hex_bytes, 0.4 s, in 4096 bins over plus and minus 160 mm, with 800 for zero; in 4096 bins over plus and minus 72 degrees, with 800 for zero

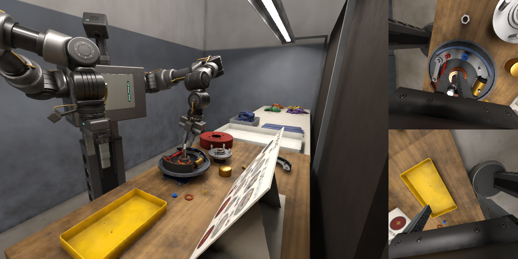R -285 234 508, 0 100 0, -72 0 70, 110. L -26 292 798, -23 96 12, 86 26 -44, 20. Base. Camera 425, 0 27 96, 100 -2 0

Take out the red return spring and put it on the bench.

8008008008008008000007A275C8A983881784AD21800800800
